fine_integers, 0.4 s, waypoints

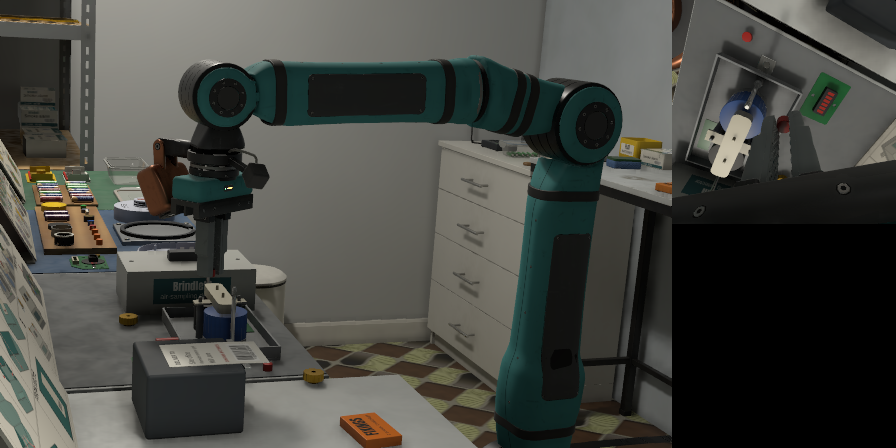R 573 105 134, 0 0 -100, 71 71 0, 11. Base. Camera 708 1407 465, -22 -95 -20, -98 21 6
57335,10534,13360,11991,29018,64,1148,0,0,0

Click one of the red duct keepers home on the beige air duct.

57590,2099,12370,42,31390,-56,0,-2,5,2
